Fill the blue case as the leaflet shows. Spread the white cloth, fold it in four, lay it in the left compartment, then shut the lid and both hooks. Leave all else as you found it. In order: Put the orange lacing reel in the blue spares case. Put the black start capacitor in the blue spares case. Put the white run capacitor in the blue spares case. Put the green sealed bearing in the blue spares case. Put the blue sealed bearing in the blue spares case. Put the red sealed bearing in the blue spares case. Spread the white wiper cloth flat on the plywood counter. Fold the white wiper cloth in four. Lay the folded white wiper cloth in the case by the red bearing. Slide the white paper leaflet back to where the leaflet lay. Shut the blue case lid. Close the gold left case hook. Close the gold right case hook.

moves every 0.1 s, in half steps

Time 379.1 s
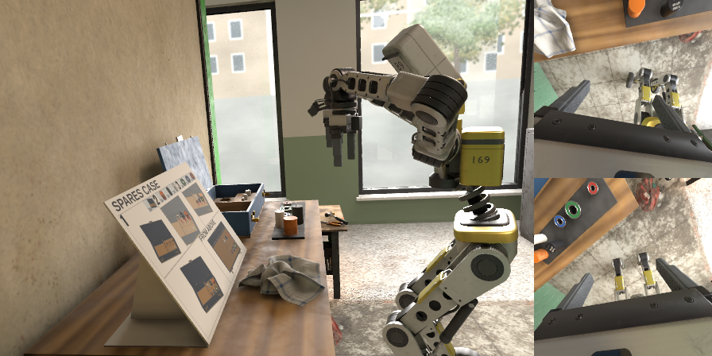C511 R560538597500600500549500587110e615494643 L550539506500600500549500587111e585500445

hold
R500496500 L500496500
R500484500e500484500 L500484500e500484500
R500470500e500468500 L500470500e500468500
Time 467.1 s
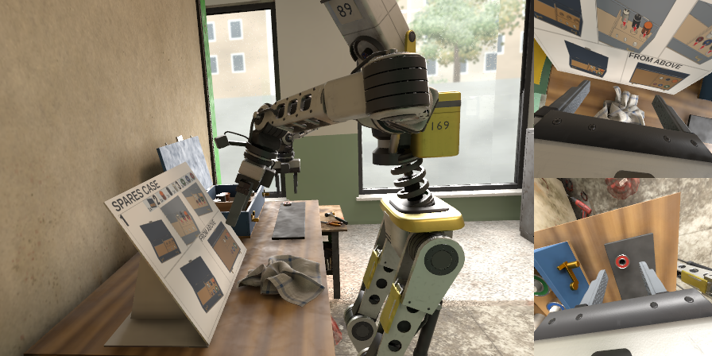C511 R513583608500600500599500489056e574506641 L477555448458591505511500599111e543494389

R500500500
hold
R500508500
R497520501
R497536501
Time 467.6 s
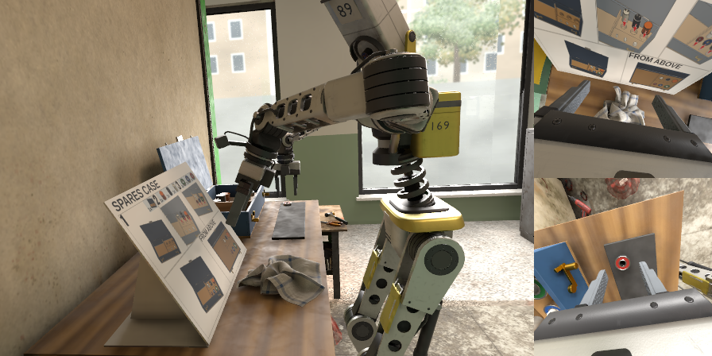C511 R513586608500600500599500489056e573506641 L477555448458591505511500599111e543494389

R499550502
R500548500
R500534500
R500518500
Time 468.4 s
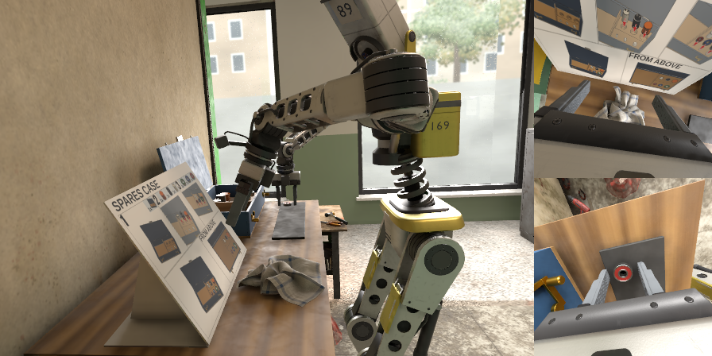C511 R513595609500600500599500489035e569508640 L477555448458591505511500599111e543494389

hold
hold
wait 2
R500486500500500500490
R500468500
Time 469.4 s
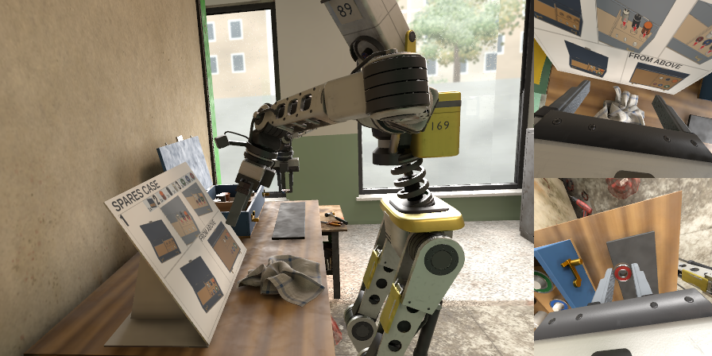C511 R511580608500600500599500489030e573506641 L477555448458591505511500599111e543494389

R436446467e434484491
R418466459e410488481
R407484453e397494472
R402496450e399496459
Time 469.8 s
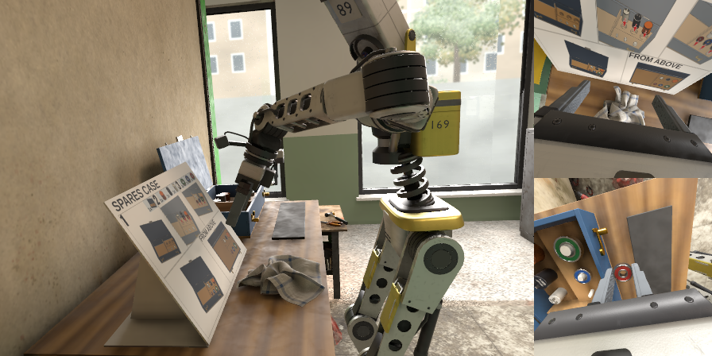C511 R495572599500600500599500489030e555503636 L477555448458591505511500599111e543493389

R403504448e400500453
R408508451e409502449
R422516459e428506453
R441524470
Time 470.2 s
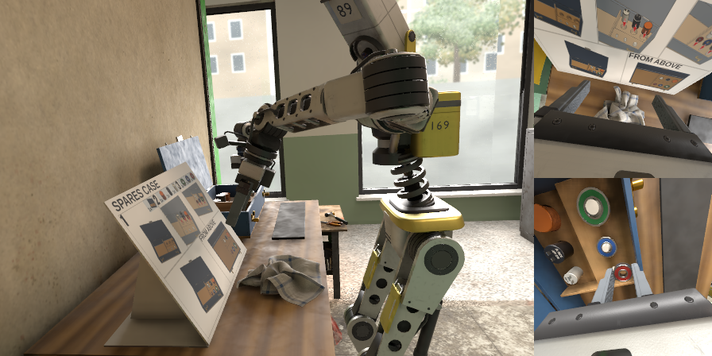C511 R476573588500600500599500489030e536504626 L477555448458591505511500599111e543494389

R468524484
R487518495
R498510499
R500504500
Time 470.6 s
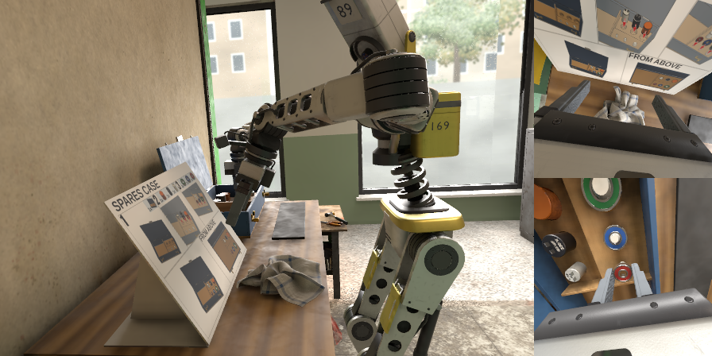C511 R472578586500600500599500489030e532505622 L477555448458591505511500599111e543494389

hold
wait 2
R500502500
R498504499
R498506499
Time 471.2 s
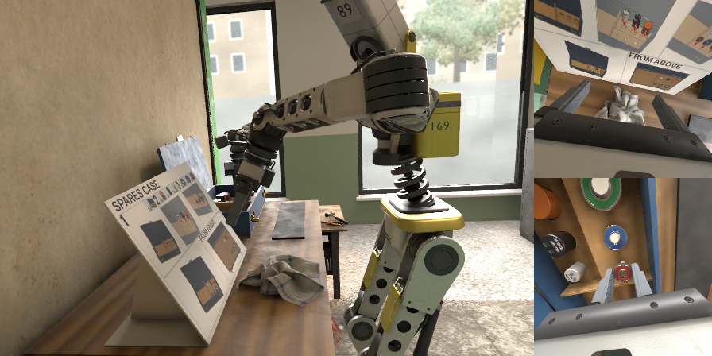C511 R471578586500600500599500489030e531506622 L477555448458591505511500599111e543494389

R500508500
R500510500
R500510500
R500510500
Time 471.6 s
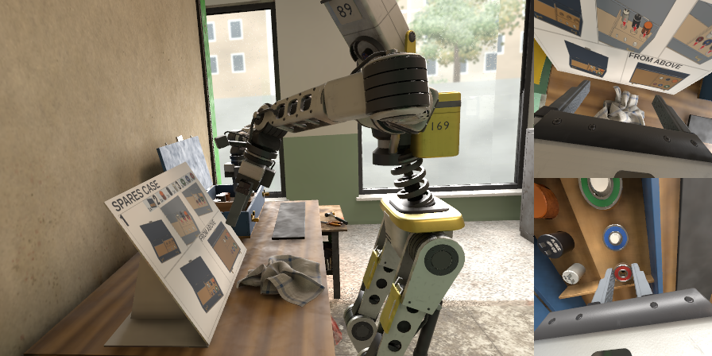C511 R471580586500600500599500489030e531507622 L477555448458591505511500599111e543494389

R500510500
R500510500
R500510500
R500510500
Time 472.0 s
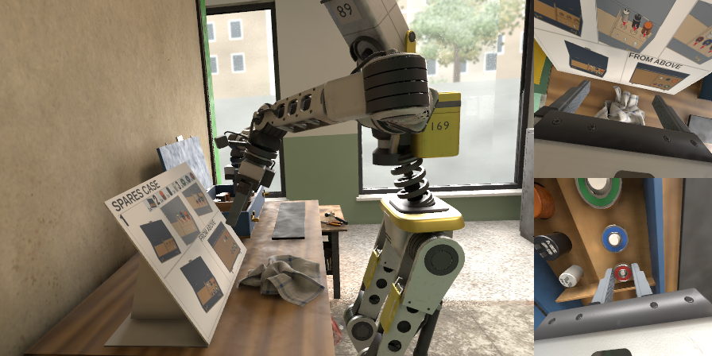C511 R471582586500600500599500489030e531508622 L477555448458591505511500599111e543494389

R500510500
R500510500
R500510500
hold
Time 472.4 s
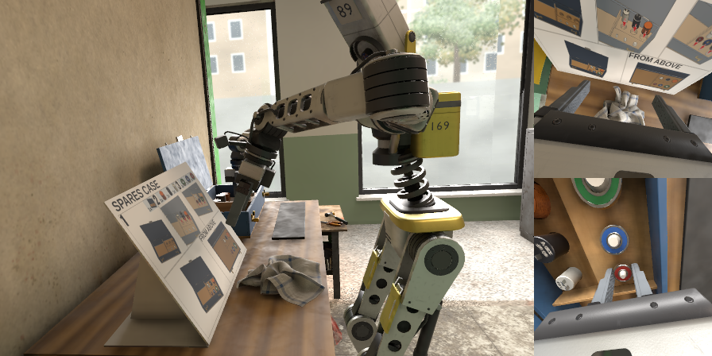C511 R471585586500600500599500489030e531509621 L477555448458591505511500599111e543494389

R500502500
hold
hold
R500500500500500500510 L497510501501500503500
R500498500 L493522501500500504500
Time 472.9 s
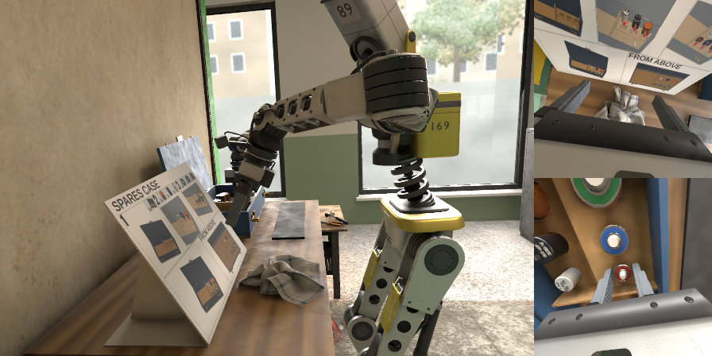C511 R471585586500600500599500489040e531509621 L477556449458590505511500599111e543494389

R500490500 L486536501501500507500
R500478500 L480548503501500510500e484508507
R501458498 L479558504502500513500e482512508
R502440497500498500500 L477560503502500513500
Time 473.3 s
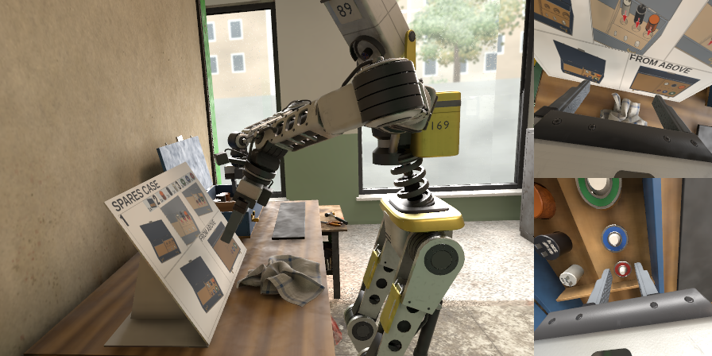C511 R471580586500600500599500489040e531506622 L473566449451587505511500599111e540496390

R504432489500492500500 L478560502502500513500
R506436478500484500500 L480558503502500513500e485534506
R510446466500476500500 L486554501501500510500
R513454461501470498500 L490548501502500505500
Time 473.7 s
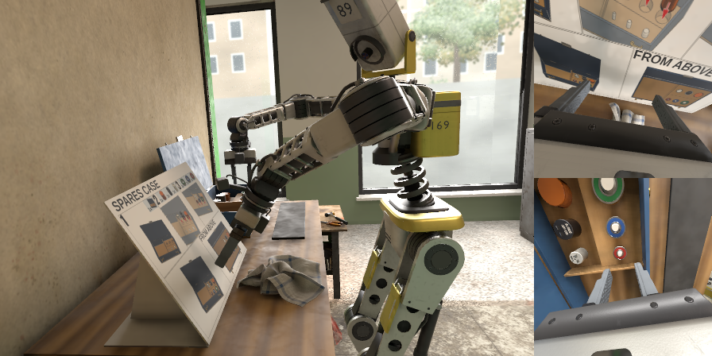C511 R473566582499600500600501500040e532501622 L469578449444583506511500599111e536502392

R514460459501468498500 L495534502501500503500
R511464460498472499500 L498520499
R508472470498478499500 L500508500
R506482481500486500500
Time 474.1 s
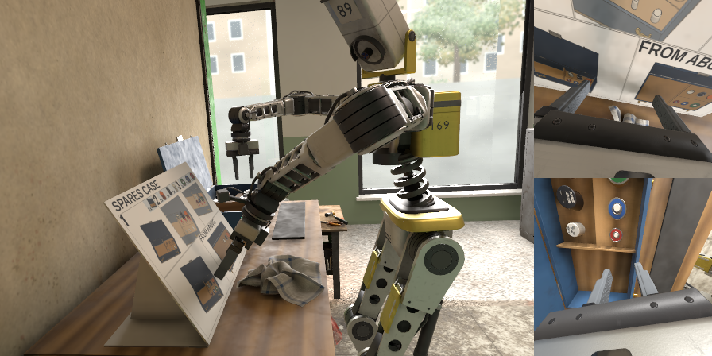C511 R475559574500600500598500521040e530498621 L469584449443582506511500599111e535505393

R503492490500494500500
R501498498500498500500
L500500500
hold
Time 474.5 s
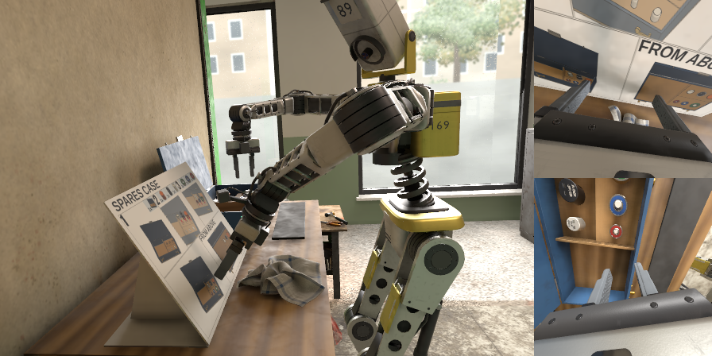C511 R476558573500600500597500524040e530498620 L469584449443582506511500599111e535505393

R501500498500500500490
R501500494500496500500 L497500501
R502500485501488503500 L495500502
R504500472503478504500 L488498500
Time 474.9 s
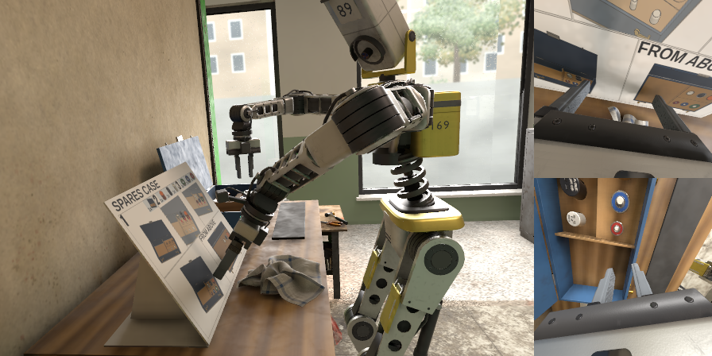C511 R476558570499600501596501530030e529498620 L468584450443582506511500599111e534505393

R505500462503472506500 L483496502
R507500456503466506500 L477496503
R505500455503464506500e483492481 L473496503
R506500453503464506500e485490482 L459498504
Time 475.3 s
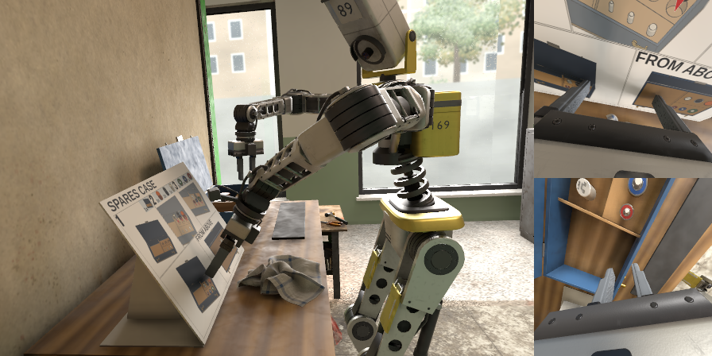C511 R478557561493600502585504553030e526497617 L463582450443582506511500599110e532504394

R506500453502464508500 L447500505
R506502453502464508500 L439502507500500500500
R506502453503464506500 L436502508e462494531
R506502453503464506500 L434502507e462494536
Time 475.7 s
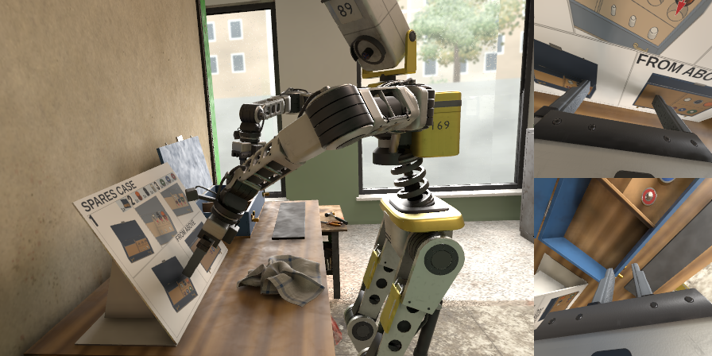C511 R479557551487599502567507574030e523496612 L450582452443582507511500599110e525503400

R506502453503464506500 L434502507e464496535
R506500453503462506500 L439500507e466498536
R505500450503462506500 L441502508e468498537
R504500452503464506500 L456504505
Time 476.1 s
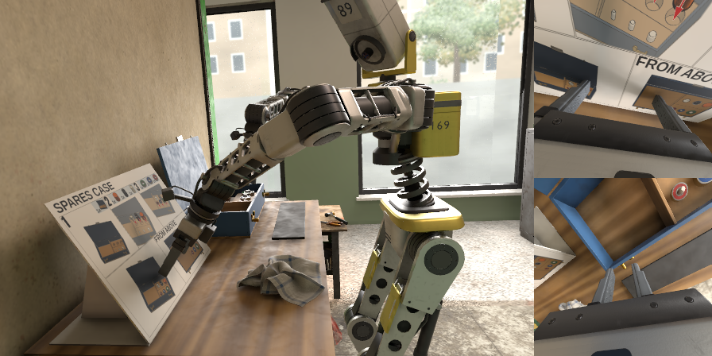C511 R481558540482598500544508589030e519496607 L437581453443582507511500599110e518503407

R506500453503464506500 L471502502
R507500451502464508500 L496494500
R507500451502464508500 L517484498500500500460
R508500454503466506500 L539472499500506500460
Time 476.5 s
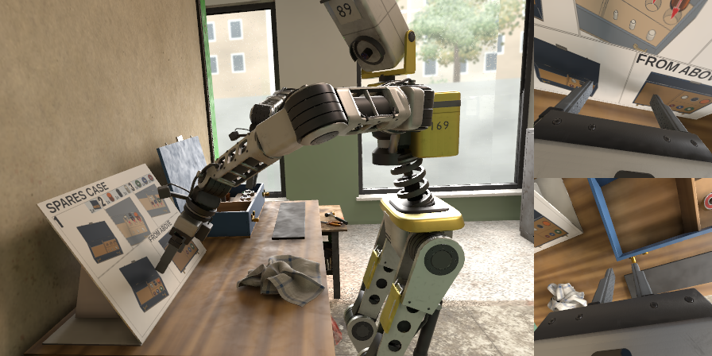C511 R482558530477597497518508598030e516495601 L438579453443582507512499599087e517502408

R507498458502468505500 L555468501498514499460
R505500466502476505500 L556472506497524498464
R503500479501484503500 L554480510496530495500
L553484511497534494500
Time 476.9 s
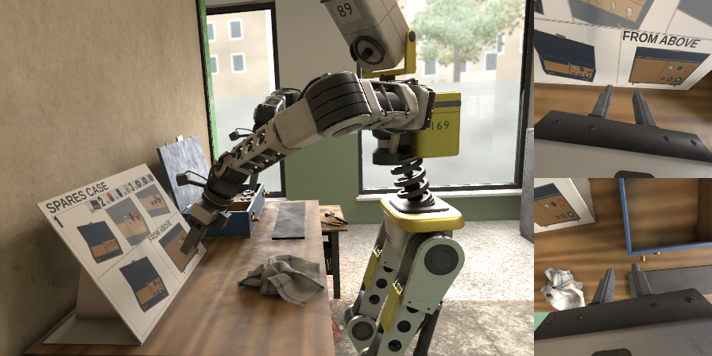C511 R483558524475597494502507600030e514495597 L450574454447584515530501595036e525499400

R499500497 L553484511497536494500
R500500500500500500500 L552484513496536495500
L552486513496536495500
L553486511497534494500
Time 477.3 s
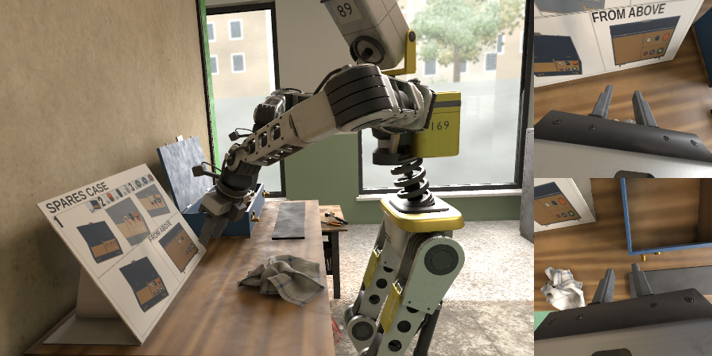C511 R483558524475597494502507600030e513495597 L461571457456586526554502584036e531497395

L554484510497534494500
L554484510496536495500
L553484511496536495500
L553486511496536495500
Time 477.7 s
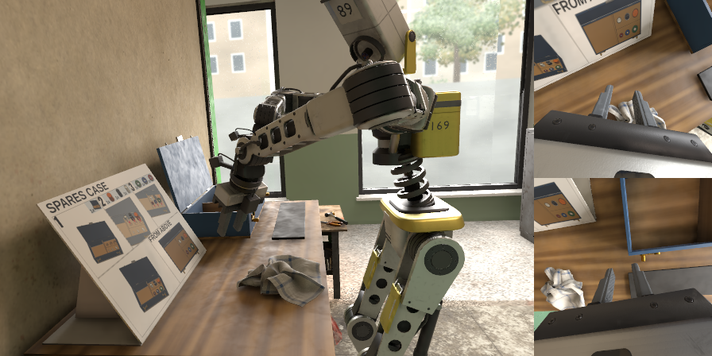C511 R483558524475597494502507600030e514495597 L473567460467588534574502567036e537496391

L554486510496536495500
L552486509496534495500
L548486509497530494500
L536490506497524494500
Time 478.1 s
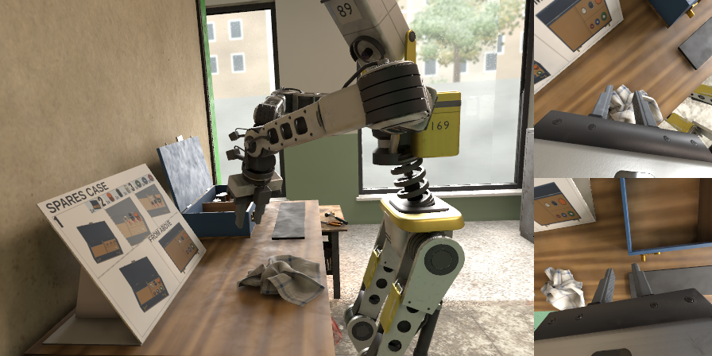C511 R483557524475597494502507600030e514495597 L484564462479590538588500548036e542497389

L523494504497516496500
L512498502
L504498500500502500500
L500500500
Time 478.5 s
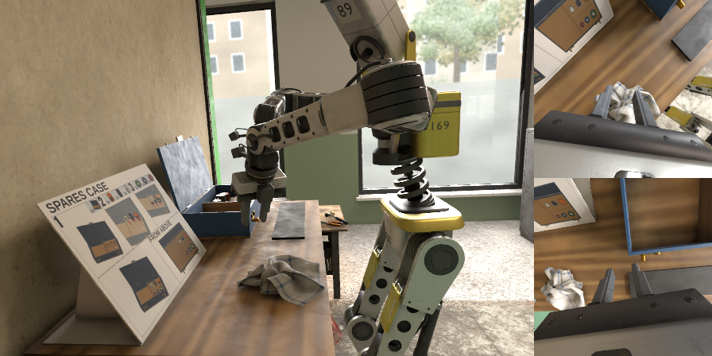C511 R483557524475597494502507600030e514495597 L486563462482591538590500543036e542497389

hold
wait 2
B500500504
B500500514
B500500529
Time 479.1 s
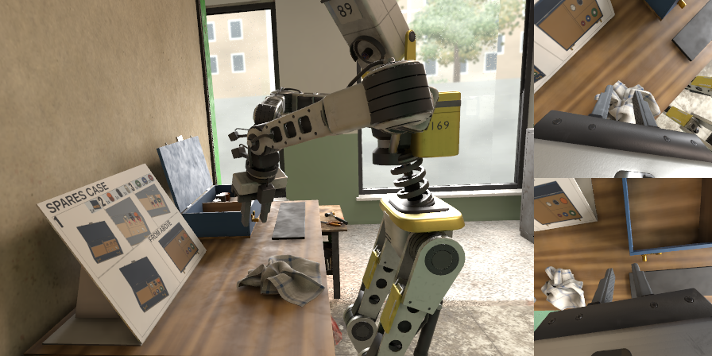C511 R483558522475597493500507600030e512495596 L487563460481591538590500544036e544497388

L501500498 B500500545
R499500497 B500500557
L501500498 B500500566
R501500498 L501500498 B500500571
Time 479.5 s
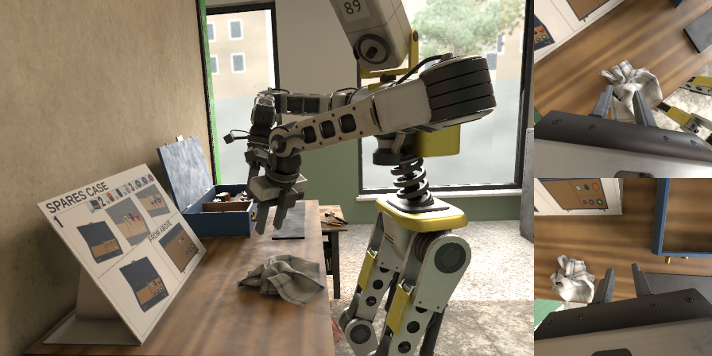C511 R482558505476597490484507598030e499495582 L496563444476591534581500558036e565497382

B500500572
B500500569
B500500563
B500500554
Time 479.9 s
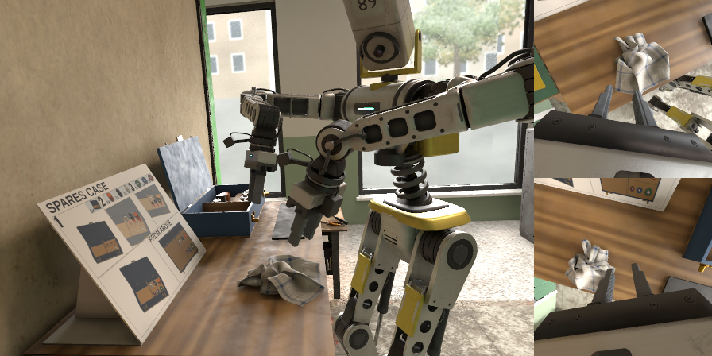C511 R486558482479597485464507593030e487495561 L512563426469591529568500574036e592497380

B500500541
B500500526
R499500502 L497500501 B500500511
R498500503 L496500503
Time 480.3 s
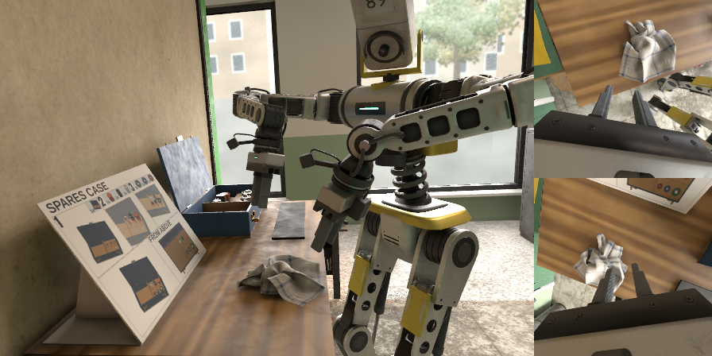C511 R489558473480597483456507590030e483495552 L520563420467591526561500579036e603497380

hold
hold
hold
R495508488 L499506502
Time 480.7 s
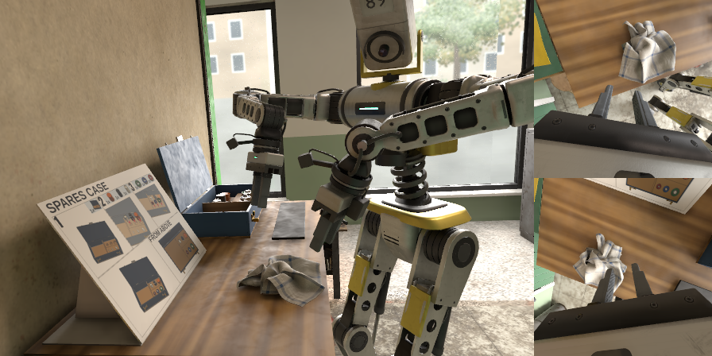C511 R489557474480597483456507590030e483495553 L519563420467591526561500579036e603497380

R491516475 L495514504
R486528451 L491526509
R478540433 L487534511
R475550426 L484542512
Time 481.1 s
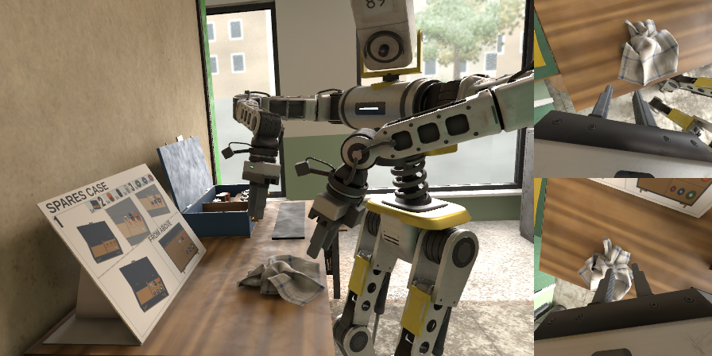C511 R486563464481597483456507590030e483499544 L517568422467591526561500579036e599497380

R474554428 L483548514
R476560441 L481556517
R481566457 L479560518
R486556476 L481550517e458510506
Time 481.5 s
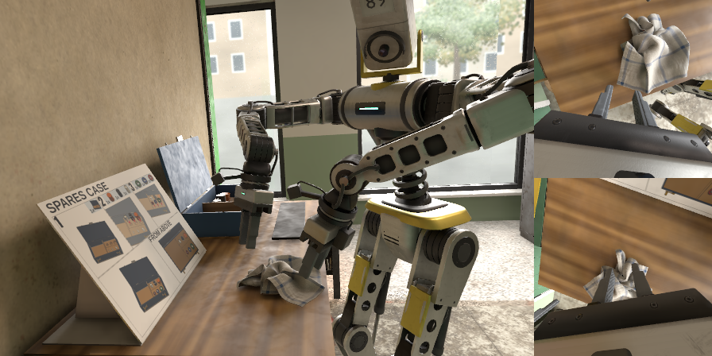C511 R481576452481597484456506590030e487507531 L513580425467591526561500579036e590500381

R490538490 L487534511
R495520497 L493518505
L499506502
hold
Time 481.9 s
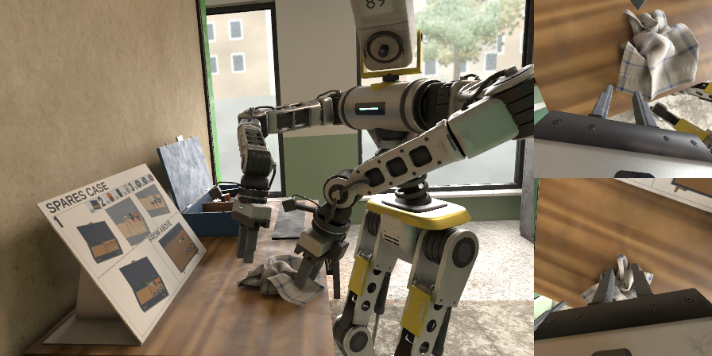C511 R480582450480597483456507590030e488511529 L511585427467591526561500579036e585501382

hold
R498508499 L496508503
R495520497 L493520505
R492538493 L487536511
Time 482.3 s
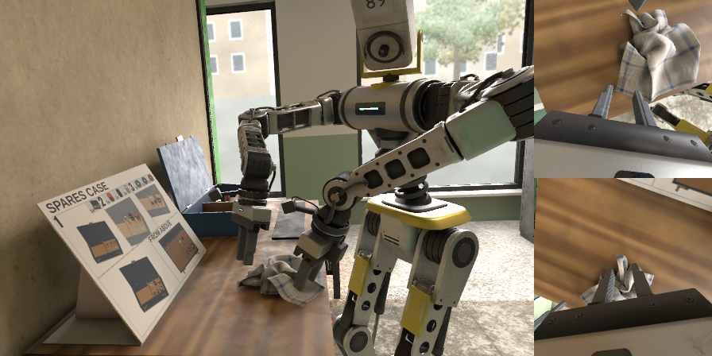C511 R479583450480597483456507590030e488512529 L511587427467591526561500579036e584502382

R491548492 L483546514
R491546492 L483542514
R492536493 L488534509
R496524495 L493522505
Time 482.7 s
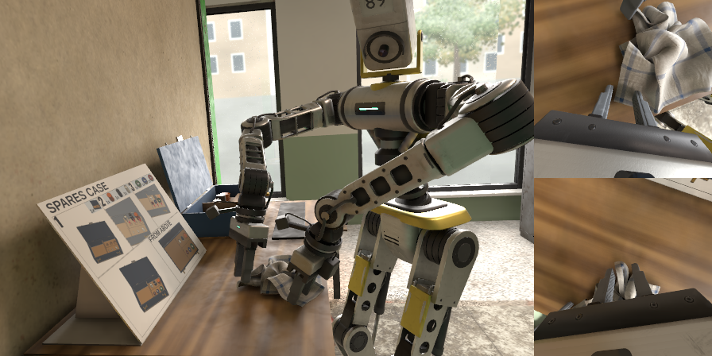C511 R477593448481597483456507590030e490517526 L507596430467591526561500579036e577507384

R498514499 L496512503
R498506499 L497508501
hold
hold
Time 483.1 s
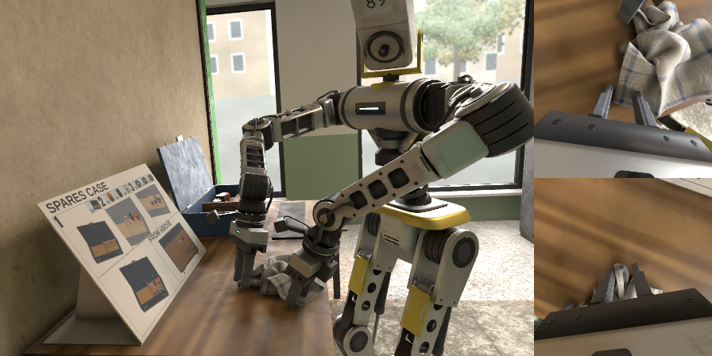C511 R477595448480597483456507590030e491518525 L507596430467591526561500579036e576507384

R500500500500500500469 L500508500500500500464
hold
hold
hold
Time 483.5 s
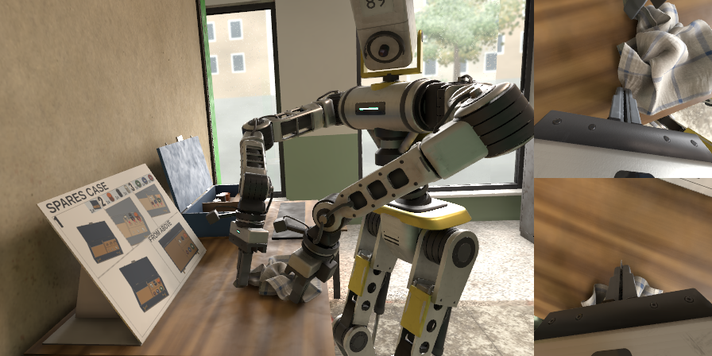C511 R477595448480597483456507590002e490518526 L506596430466590527561500579003e576507384

L504508497
hold
hold
R501490503497504501500 L501498498497502501500
R500478509496512500500 L501484498495504502500e501482498
